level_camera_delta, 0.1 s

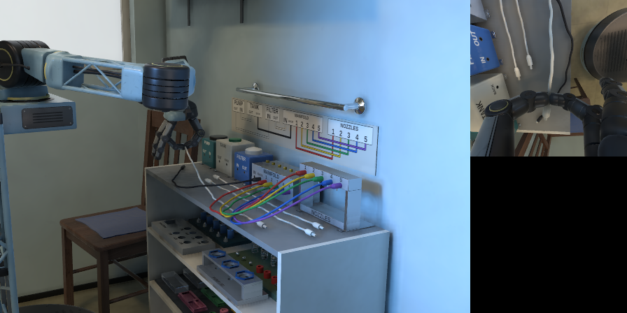R -173 372 1868, 10 99 5, -94 11 -34, 0, tips 0 -10 157, 30 102 173, 0 8 159, -30 101 172. Camera 491, 0 21 98, 100 0 0

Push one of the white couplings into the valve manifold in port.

R502449518508512491500t500516489i500496502m500474481r500496503
